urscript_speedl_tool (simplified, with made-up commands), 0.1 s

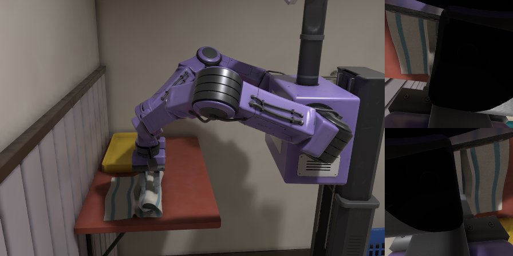R -131 510 1049, 1 100 -9, -100 1 -6, 29. L -126 511 956, 0 100 9, 100 0 6, 29. Base. Camera 1356, 0 31 95, 100 -1 0

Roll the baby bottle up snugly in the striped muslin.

right: speedl(in_tool([0.004, 0.094, -0.008, 0.00, 0.00, 0.00]), a=5)
right: rq_move(176)
left: speedl(in_tool([0.002, -0.093, -0.004, -0.02, -0.01, 0.00]), a=5)
left: rq_move(200)
set_base([0.000, 0.000, 0.00])
